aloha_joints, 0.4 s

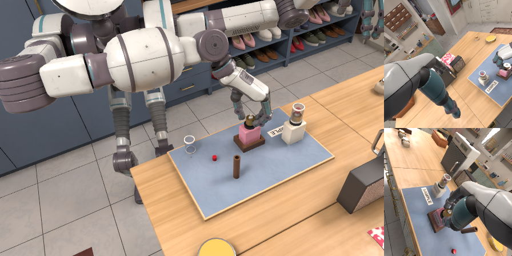R joints 144 -6 -89 99 -102 64 -125, 517 414 1002, 0 -2 -100, 55 84 -2, 25, tips 22 36 152, 34 81 154, 9 83 154. L joints -32 84 121 96 93 -105 1, 457 699 1233, 0 0 -100, -100 0 0, 119, tips 21 14 152, 30 -130 154, 6 -130 154. Torso joints 287. Camera 1145 214 1606, -71 3 -70, 13 99 -8
[-0.563, 1.465, 2.108, 1.674, 1.629, -1.841, 0.014, 1.00, 0.021, 0.014, 0.152, 0.030, -0.130, 0.154, 0.006, -0.130, 0.154, 2.513, -0.104, -1.551, 1.722, -1.774, 1.116, -2.180, 0.21, 0.022, 0.036, 0.152, 0.034, 0.081, 0.154, 0.009, 0.083, 0.154, 0.287]

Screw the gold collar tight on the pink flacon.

[-0.563, 1.464, 2.108, 1.676, 1.629, -1.842, 0.014, 1.00, 0.021, 0.014, 0.152, 0.030, -0.130, 0.154, 0.006, -0.130, 0.154, 2.418, -0.066, -1.498, 1.652, -1.549, 0.997, -2.784, 0.21, 0.022, 0.036, 0.152, 0.034, 0.080, 0.154, 0.009, 0.082, 0.154, 0.287]
